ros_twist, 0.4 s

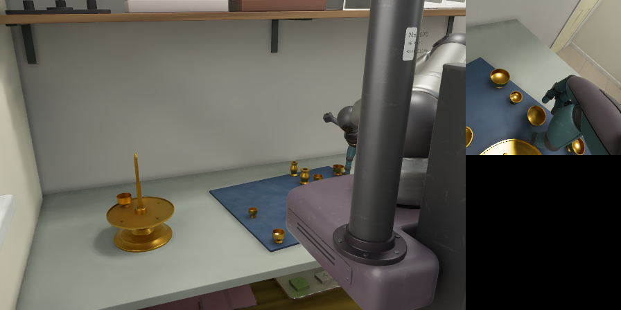R 619 -330 72, 16 5 -99, 30 -95 0, 34, tips 15 13 124, 15 80 126, 6 43 74, -10 41 66, -21 39 60. Base. Camera -417 456 569, 89 -31 -34, -33 -94 -1

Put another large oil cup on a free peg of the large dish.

twist: {linear: {x: 0.001, y: -0.017, z: -0.035}, angular: {x: 0.00, y: 0.00, z: 0.00}}
gripper: {position: 0.035}
thumb: {thumb_x: 0.000, thumb_y: 0.000, thumb_z: 0.000}
index: {index_x: 0.000, index_y: 0.000, index_z: 0.000}
middle: {middle_x: 0.000, middle_y: 0.000, middle_z: 0.000}
ring: {ring_x: 0.000, ring_y: 0.000, ring_z: 0.000}
little: {little_x: 0.000, little_y: 0.000, little_z: 0.000}
cmd_vel: {linear: {x: 0.000, y: 0.000}, angular: {z: 0.000}}
